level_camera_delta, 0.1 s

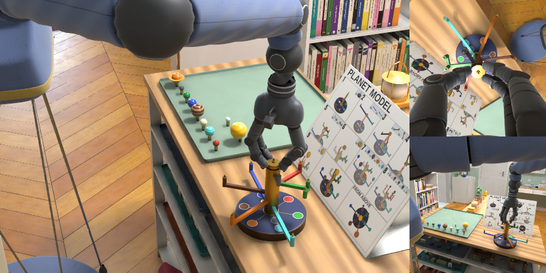R 152 876 1290, -3 100 1, -89 -4 45, 20, tips 0 -23 176, 15 18 176, -15 19 177. Base. Camera 1047, 0 53 85, 100 1 0

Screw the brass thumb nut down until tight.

R500500500500498500484t500519492i500491497m500489496 B500500500
